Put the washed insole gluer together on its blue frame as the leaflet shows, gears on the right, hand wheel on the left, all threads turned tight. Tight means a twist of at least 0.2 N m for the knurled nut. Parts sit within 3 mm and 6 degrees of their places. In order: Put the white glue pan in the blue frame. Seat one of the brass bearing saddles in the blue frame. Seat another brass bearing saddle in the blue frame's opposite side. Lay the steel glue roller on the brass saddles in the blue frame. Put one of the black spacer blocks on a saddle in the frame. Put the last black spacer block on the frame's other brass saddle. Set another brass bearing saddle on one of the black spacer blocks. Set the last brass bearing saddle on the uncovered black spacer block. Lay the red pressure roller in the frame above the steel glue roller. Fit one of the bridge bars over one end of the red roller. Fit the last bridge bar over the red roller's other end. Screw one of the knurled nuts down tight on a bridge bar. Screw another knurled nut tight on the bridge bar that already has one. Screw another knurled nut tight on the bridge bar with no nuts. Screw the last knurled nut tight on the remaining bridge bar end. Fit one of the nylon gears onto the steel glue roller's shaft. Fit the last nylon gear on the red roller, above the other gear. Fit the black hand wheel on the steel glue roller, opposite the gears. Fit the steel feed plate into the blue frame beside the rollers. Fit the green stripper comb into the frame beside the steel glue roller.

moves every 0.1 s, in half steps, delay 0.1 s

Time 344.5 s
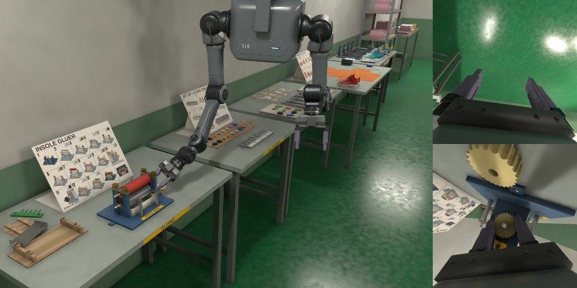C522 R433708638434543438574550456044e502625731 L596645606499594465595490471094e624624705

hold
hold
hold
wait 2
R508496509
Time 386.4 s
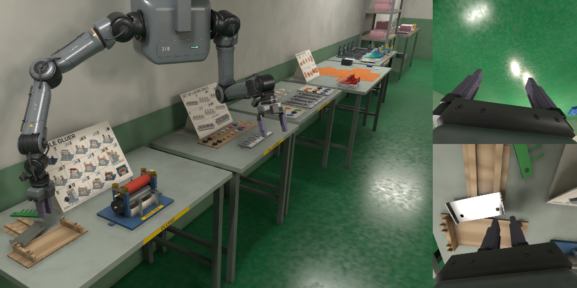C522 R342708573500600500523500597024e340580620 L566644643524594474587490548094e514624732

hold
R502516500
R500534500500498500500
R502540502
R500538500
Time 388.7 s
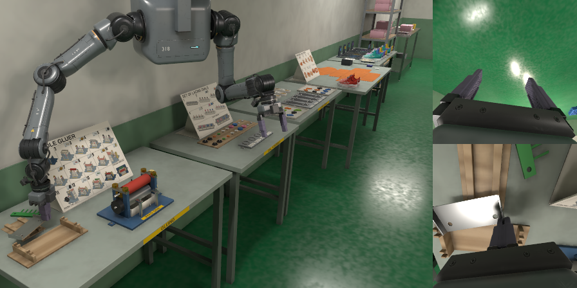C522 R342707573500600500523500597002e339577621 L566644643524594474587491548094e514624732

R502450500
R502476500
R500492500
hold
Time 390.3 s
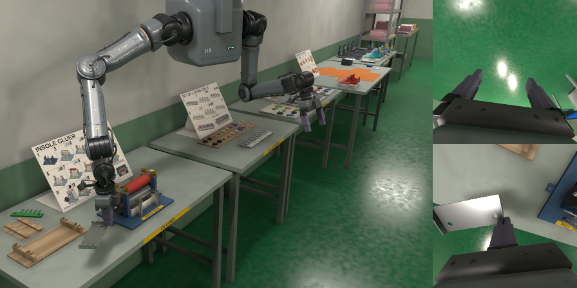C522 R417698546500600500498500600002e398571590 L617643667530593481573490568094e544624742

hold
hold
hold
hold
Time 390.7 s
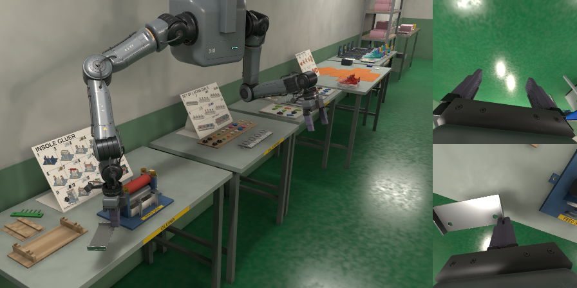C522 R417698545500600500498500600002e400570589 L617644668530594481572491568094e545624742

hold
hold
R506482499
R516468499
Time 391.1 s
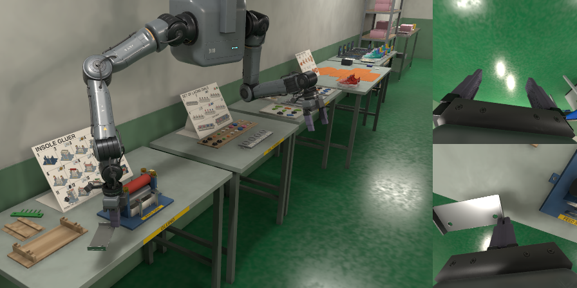C522 R418697546500600500498500600002e400569589 L618644668530594481572490568094e545624742

R540468497500502500500
R569476497500506500500
R591482497500508500500
R602488499500508500500
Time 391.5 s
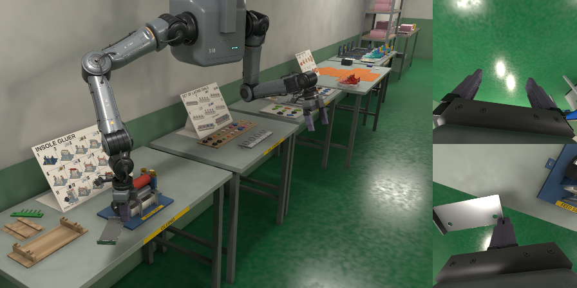C522 R432691545500600500502500600002e401568587 L618644668530594481572490568094e545624742

R604494503500508500500
R607498504500508500500
R605498509500508500500
R602500513498510500500
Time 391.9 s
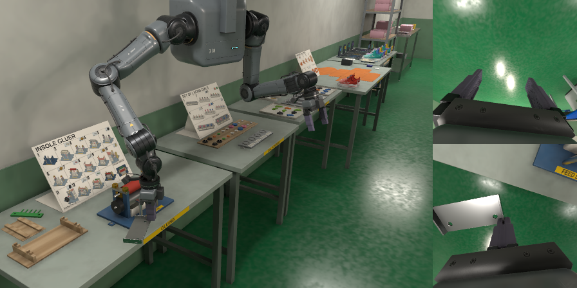C522 R456690546500600501508499600002e409579586 L618644668530594481572490568094e545624742

R595502519498510500500
R590502524500510500500
R581502530500512500500
R572502535500512500500
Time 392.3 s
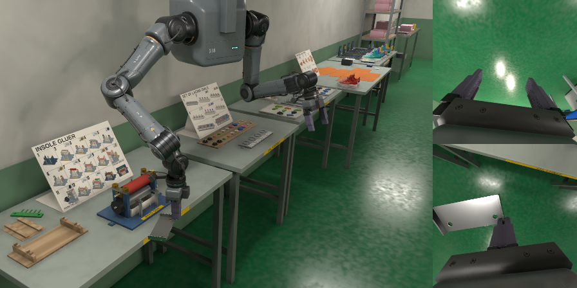C522 R476690551500600500517500599002e419589587 L618644668530594481572490568094e545623742

R556504540500512500500
R541504543500512500500
R527504548500510500500
R517504556500510500500
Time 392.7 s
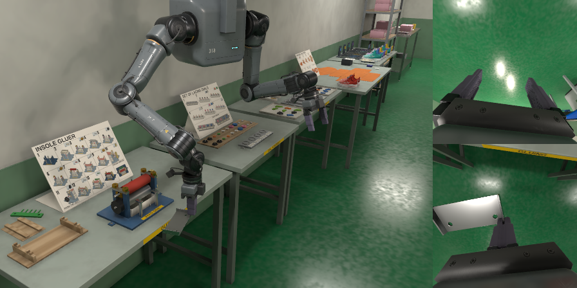C522 R486691561500600500525500597002e423594589 L618644668530594481572490568094e545624742

R505506560500512500500
R494506564500512500500
R480504567500512500500
R469504571500512500500
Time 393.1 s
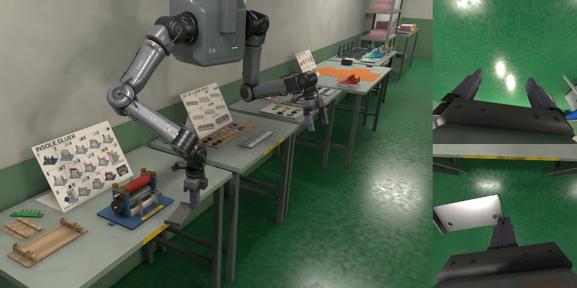C522 R485693575500600500534500594002e418595594 L618644668530594481572490568094e545624742

R455504576498510500500
R444506582500510500500
R436506583500510500500
R432504580500510500500
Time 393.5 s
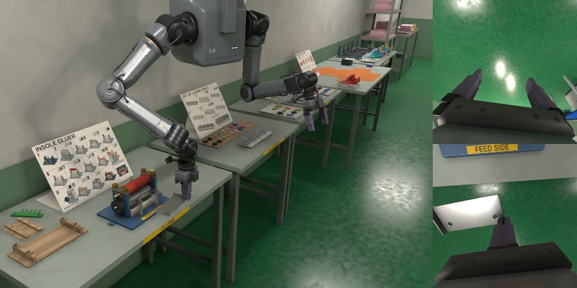C522 R473694593500600500542500591002e405589599 L618644668530594481572491568094e545624742

R429504578500510500500
R427504575500508500500
R424504573500508500500
R427502567500508500500
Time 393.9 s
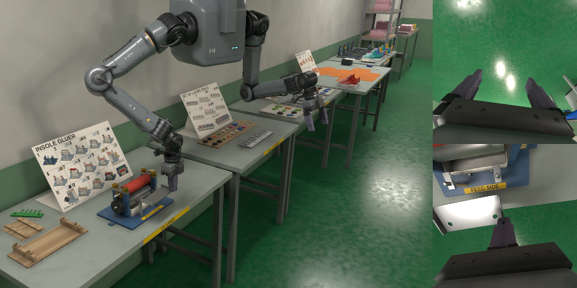C522 R457695610500600500548500588002e394578602 L618644668530594481572491568094e545624742

R442502551
R464500533500502500500
R481500516500502502500
R491500506
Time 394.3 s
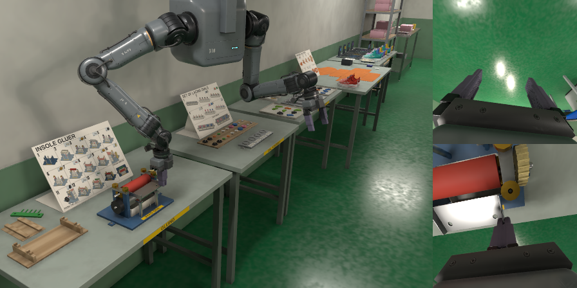C522 R448695619500600500551500586002e391573603 L618644668530594481572491568094e545624742

hold
R500500500
R500500500498500500500
hold
hold
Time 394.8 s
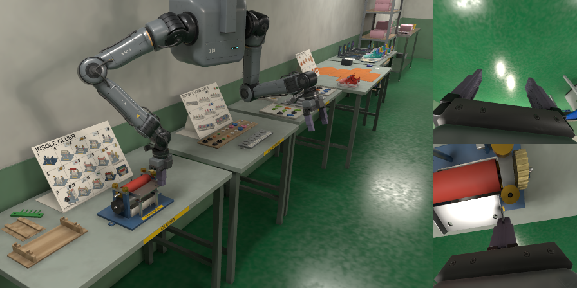C522 R447695619500600500551500586002e391573603 L618644668530594481572490568094e545624742

hold
R500504500
R500508502498500500500
R500510502
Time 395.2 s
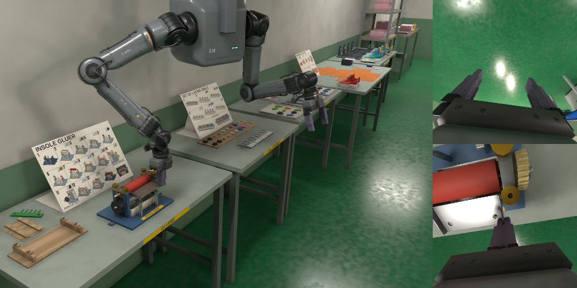C522 R448696619500600499551501586002e390574604 L618644668530594481572490568094e545624742

R498510500
R500510498
R500510500
R500510500
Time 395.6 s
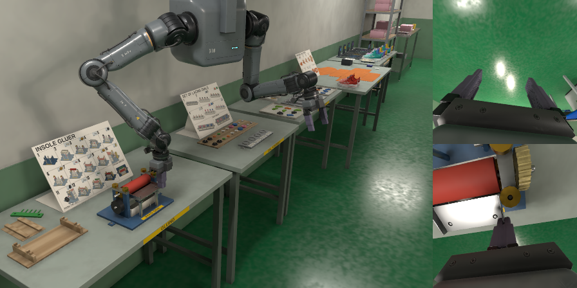C522 R447699619500600499551501586002e391575605 L618644668530594481572490568094e545624742

R500510500
R500510500
R500506500
hold
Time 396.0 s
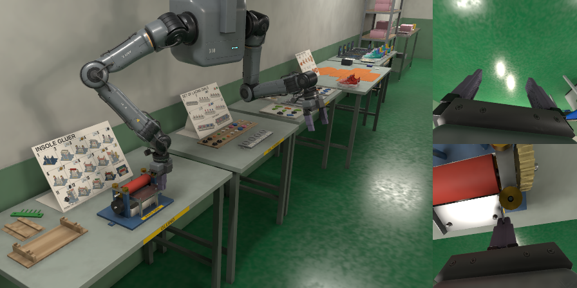C522 R447701619500600499551501586002e391577606 L618644668530594481572490568094e545624742

hold
R500500502500500498512
hold
R498500502
hold
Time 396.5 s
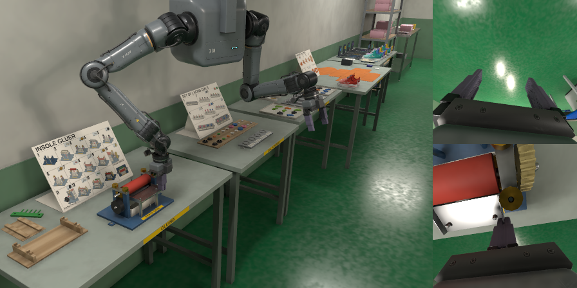C522 R448701619501600499551501586002e391577607 L618644668530594481572491568094e545624742

hold
hold
R500498498
R500478498
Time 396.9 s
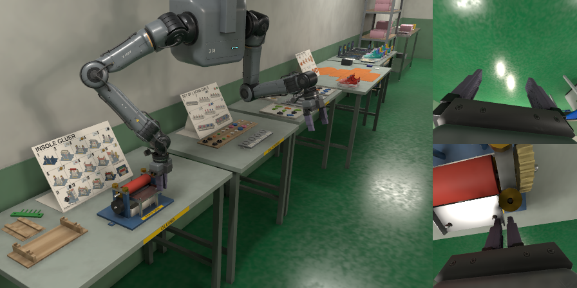C522 R447701619501600499551501586014e391577606 L618644668530594481572490568094e545624742

R500454498
R500434498
R500422502
R502430500
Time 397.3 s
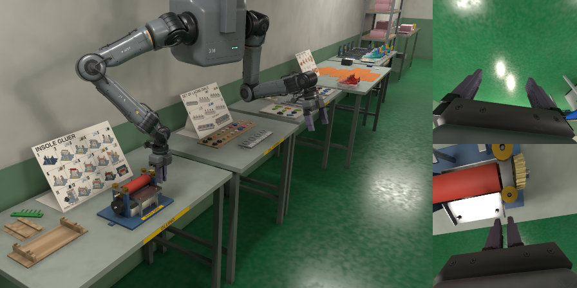C522 R447687619501600499551501586014e390565598 L618644668530594481572491568094e545624742

R500448500
R500470502
hold
hold
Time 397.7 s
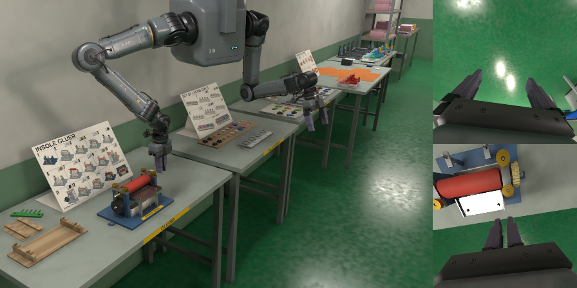C522 R448680619501600499551501586014e392559593 L618644668530594481572491568094e545624742

R500500500
B499499500
B495495494
B487487483
B476477471
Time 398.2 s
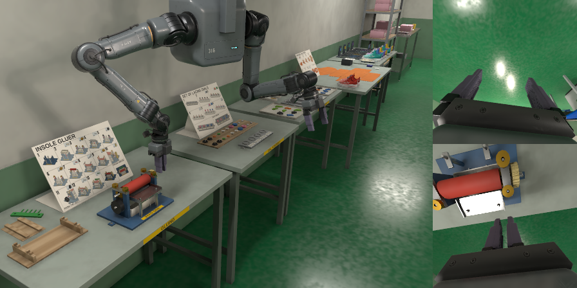C522 R445680620501600499552500586014e386559595 L616643667530593481573490567094e542624741

B466469460
B460464453
B458463451
B461465454
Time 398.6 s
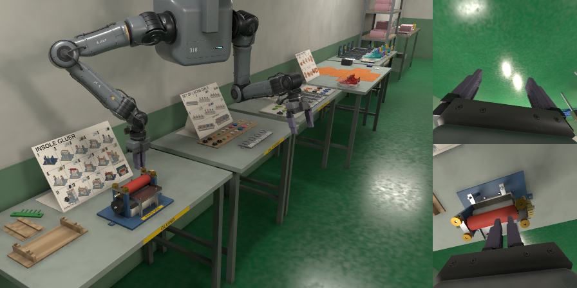C522 R414679628501600499562501578014e351559613 L590644653527594477581491558094e526624736

B467469460
B475476470
B485486482
hold
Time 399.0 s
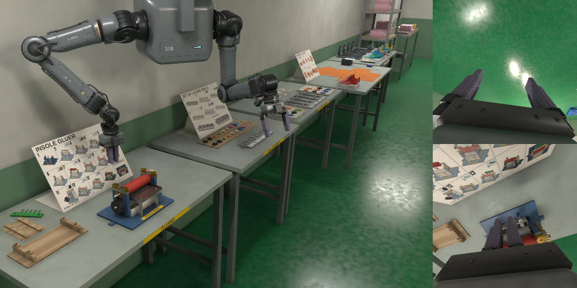C522 R388679639500600499571501571014e328559628 L566644644524594475587491548094e514623734

hold
hold
hold
hold
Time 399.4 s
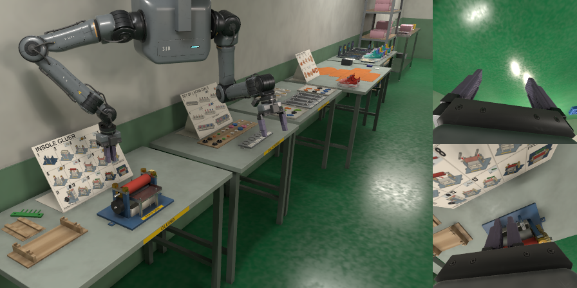C522 R389680639501600499571501571014e328559628 L566644644524594474587490548094e514624734

hold
R493496485500496500528
R483494464500492500500
R470506436500486500500
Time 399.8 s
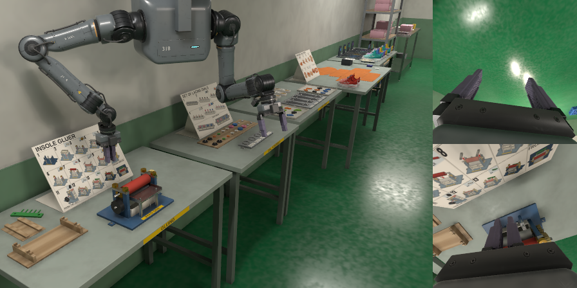C522 R388679637501600499569501572014e329556625 L566644644524594474587490548094e514624734

R458520416500482500500
R447526412500478500500
R440528418500476500500
R434532421500476500500
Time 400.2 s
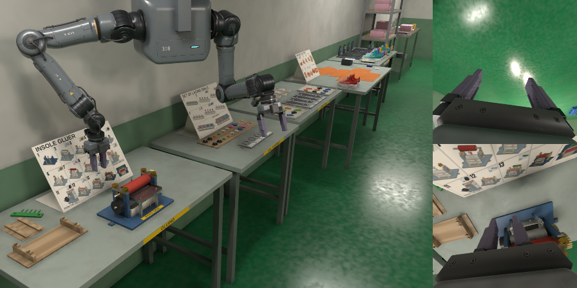C522 R379683622501600499560501580040e330552621 L566644644524594474587490548094e514624734

R431532427500478502500
R425534435500476502500
R418536444500476500500
R414536451500476500500
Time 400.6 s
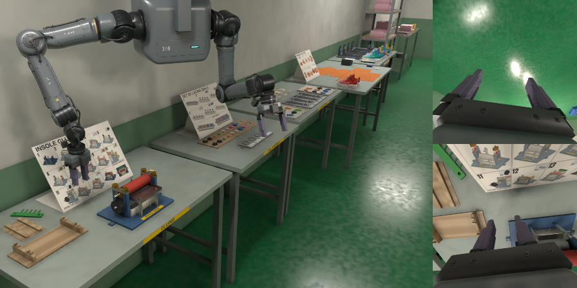C522 R361691604500600499542500591042e330554622 L566644644524594474587491548094e514624734

R409536458500476502500
R406536467500476500500
R402534478500476500500
R400534486498476502500
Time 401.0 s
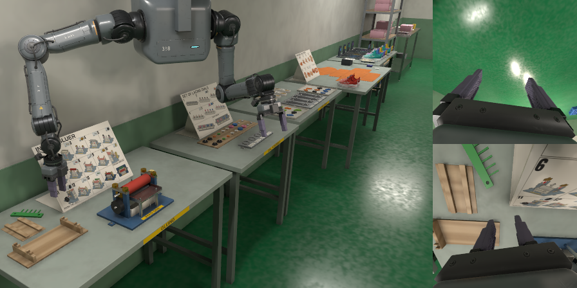C522 R340699595501600500524500597042e330562625 L566644644524594474587491548094e514624734

R400536490498478502500
R400536498500480500500
R407534503500480500500
R432532505500486502500
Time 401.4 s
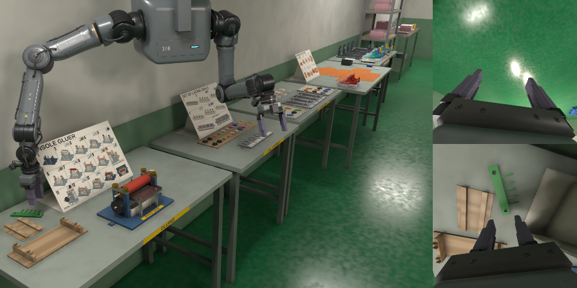C522 R318707594501600500508500600042e333573629 L566644644524594474587491548094e514624734

R460528503500492502500
R482516501
R492506500
R496500499
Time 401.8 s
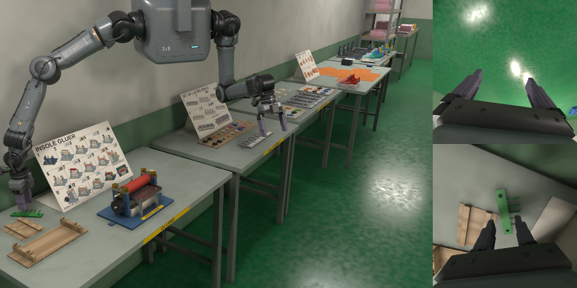C522 R311712595500600500502500600042e336579629 L566644644524594474587490548094e514624734

R500500500498500500500
hold
hold
hold
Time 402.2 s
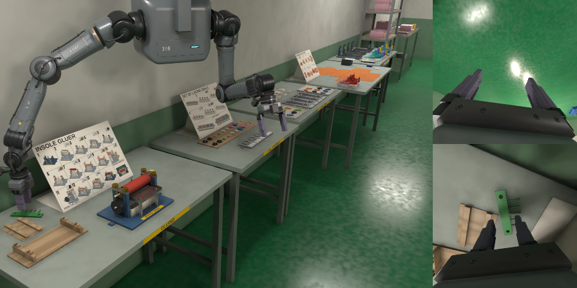C522 R310712595500600500502500600042e336579630 L566644644524594474587490548094e514624734

hold
R498512500503500504500
R500524500505500507500
R504534499505500505500
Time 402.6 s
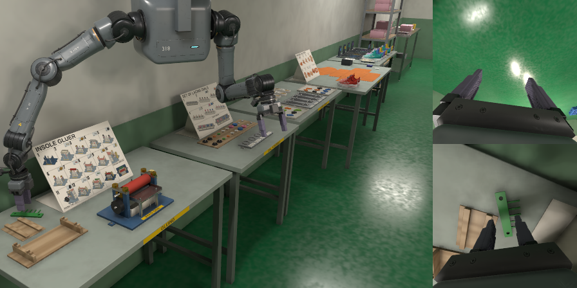C522 R310714595498600501502499600042e337581629 L566644644524594474587491548094e514624734

R500536500
R500532502
R500524500
R500514500
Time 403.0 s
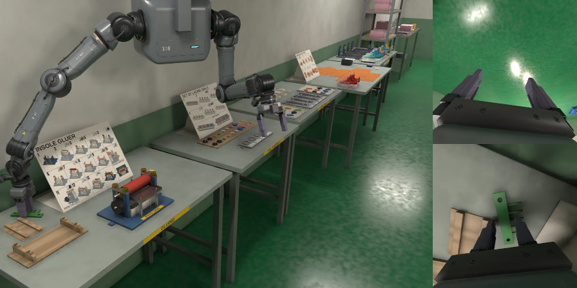C522 R310720595497600502502498600040e347591627 L566644644524594474587490548094e514623734

R500514502500500502470
hold
hold
hold
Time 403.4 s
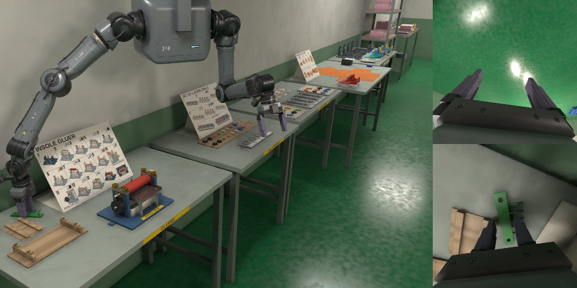C522 R310720594497600500501500600030e346591627 L566644644524594474587491548094e514623734

hold
R502512522506502501500
R501512528
hold
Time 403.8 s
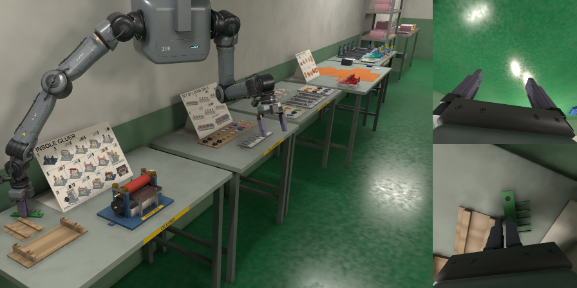C522 R310720591497600499501501600011e347592626 L566644643524594474587491548094e514624734

hold
hold
R500504531508502500525
R502494530
R508486513502502500500
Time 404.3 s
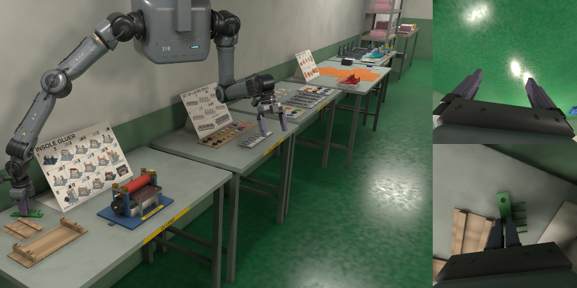C522 R310720596497600502502498600010e345590627 L566644644524594474587490548094e514624734

R513480493497500496500
R518486497499500494500
R522492500499500494500
R514496499
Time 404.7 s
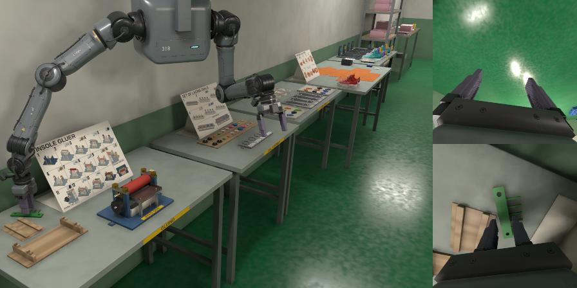C522 R314717595500600501502499600037e340585629 L566644644524594474587490548094e514624734

hold
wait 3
R502500500
hold
hold
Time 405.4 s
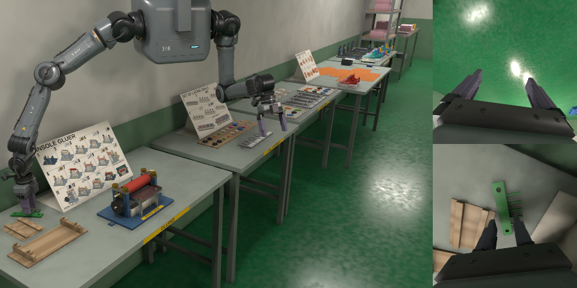C522 R315717595500600501502499600037e340584629 L566644644524594474587490548094e514624734

hold
R500512500
R500524500498500500500
R502528502
R500522502
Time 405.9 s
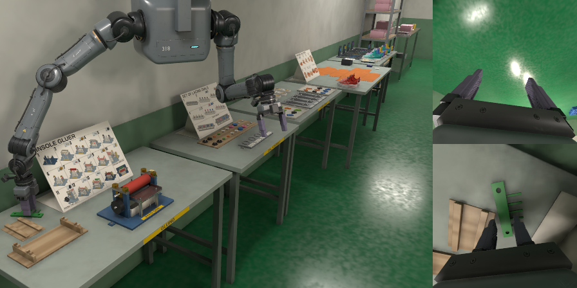C522 R315720595500600500502500600037e344589629 L566644644524594474587490548094e514624734

R500512498
hold
hold
R500500500500500500473
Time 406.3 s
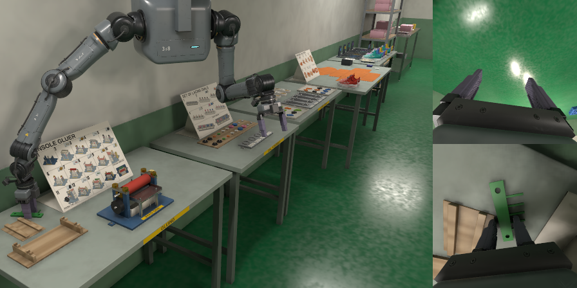C522 R315723595500600500502500600037e346592628 L566644644524594474587490548094e514624734

hold
hold
hold
hold
hold
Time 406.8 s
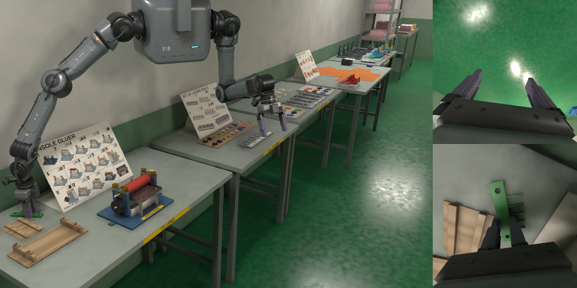C522 R315723595500600500502500600023e346592628 L566644644524594474587490548094e514624734

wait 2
R500482500
R498460500
R494434499
R502418498500502500500
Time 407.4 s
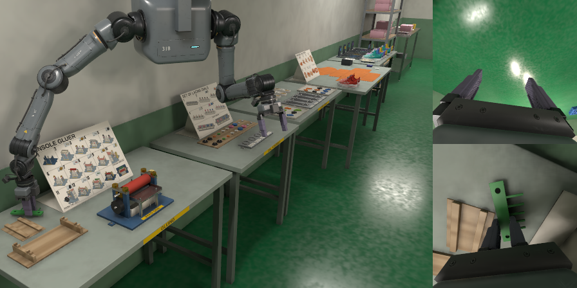C522 R314717595500600500502500600023e337581630 L566644644524594474587491548094e514624734

R509414496500506498500
R517420495502510498500
R529430491502514498500
R540438486500520500500
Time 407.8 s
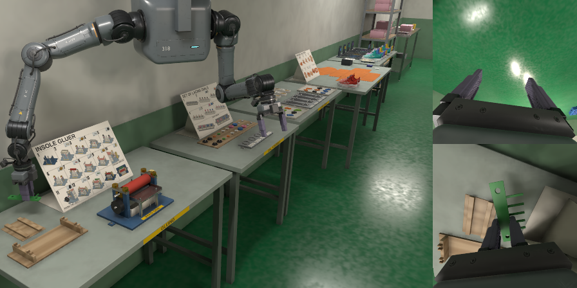C522 R317698594500600500508500600023e329559625 L566644644524594474587491548094e514624734

R554444486500530500500
R570448483500538498500
R581452485500546498500
R587456488502554500500
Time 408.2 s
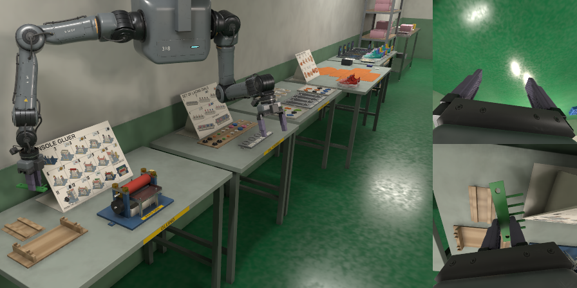C522 R331686590500600499532501595023e334542613 L566644644524594474587490548094e514624734

R590462493502558500500
R593466499500558500500
R595468507500560500500
R596470513500564498500e507490493
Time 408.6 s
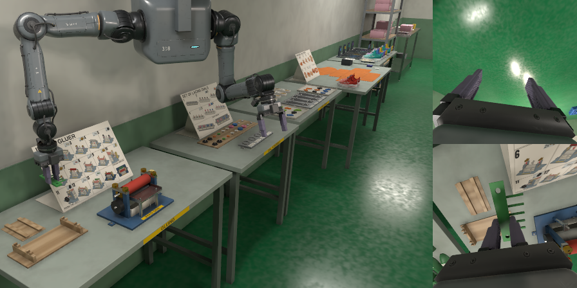C522 R351677589499600500570501572023e337536609 L566644644524594474587490548094e514624734

R593476521500564498500
R591478530500562500500
R589482538500562500500
R586486545502562500500
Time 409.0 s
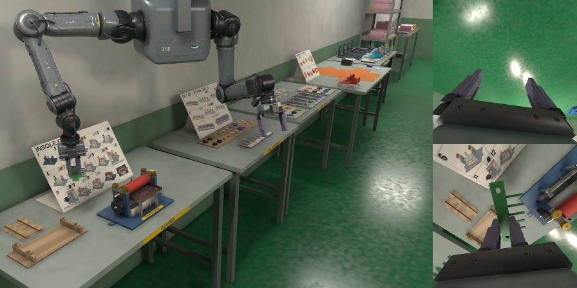C522 R369672594500600499593501537023e336537610 L566644644524594474587490548094e514624734

R581490552502560500500
R573496555500556500500
R568504560500554500500
R564512561500552500500
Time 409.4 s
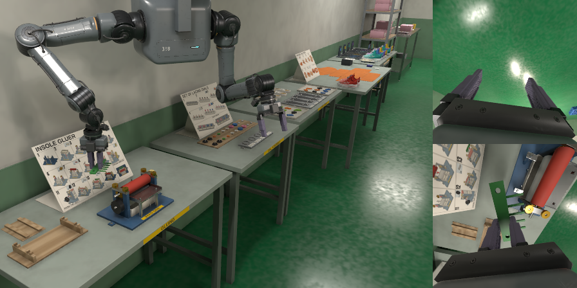C522 R389670606500600500599500486023e331557621 L566644644524594474587490548094e514624734

R555522555500544500500
R543532547500536500500
R529542537500526500500
R519552527500518500500
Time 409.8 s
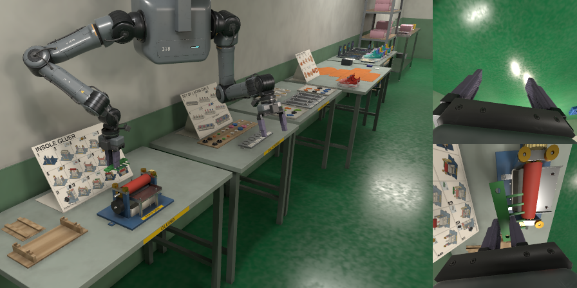C522 R401676618500600500590500456023e333575630 L566644644524594474587490548094e514624734

R512566518500512500500
R506576511500506498500
R503564504
R500544500
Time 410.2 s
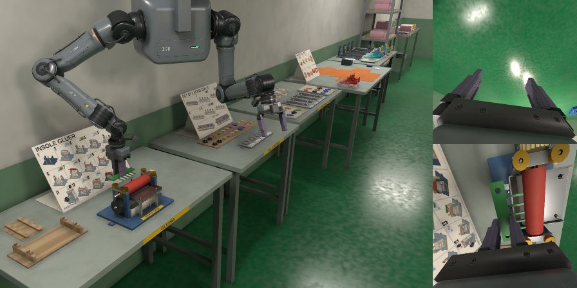C522 R403691621500600500586500449023e337585638 L566644644524594474587490548094e514624734

R500524500
R500510500
hold
hold
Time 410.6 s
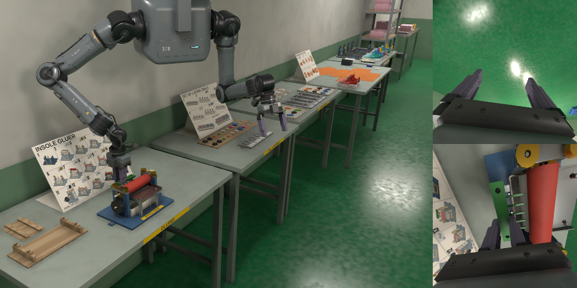C522 R403696621500600500586500449023e337587639 L566644644524594474587490548094e514624734

hold
R500500500500500502500
R500504498
R502508498
R500510500
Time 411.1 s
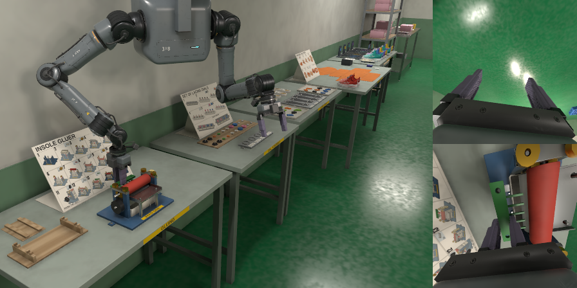C522 R403696621500600500586500449023e338588639 L566644644524594474587490548094e514624734

R500512500
R500512500
R500510502
R500510500
